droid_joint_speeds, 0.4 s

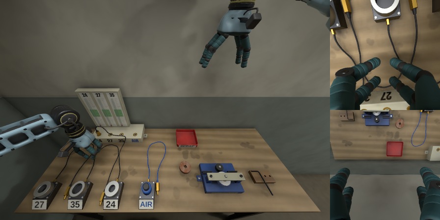R joints 140 14 -132 43 -40 110 109, 532 -203 457, 0 0 -100, 0 100 0, 112, tips 19 -66 131, 19 66 131, -19 66 131, -19 -66 131. L joints 88 78 -96 114 -89 86 116, 396 334 96, -9 -4 -99, 17 98 -5, 14, tips 19 15 131, 19 -15 131, -19 -15 131, -19 15 131. Torso joints 723. Base. Camera 138 0 582, 75 -1 -66, -1 -100 0

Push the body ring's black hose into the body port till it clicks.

[0.00, 0.00, 0.00, 0.00, 0.00, 0.00, 0.00, 0.00, 0.000, 0.000, 0.000, 0.000, 0.000, 0.000, 0.000, 0.000, 0.000, 0.000, 0.000, 0.000, -0.12, -0.33, -0.06, -0.06, 0.36, 0.36, 0.46, 0.86, 0.000, 0.000, 0.000, 0.000, 0.000, 0.000, 0.000, 0.000, 0.000, 0.000, 0.000, 0.000, 0.000, 0.000, 0.000, 0.000]
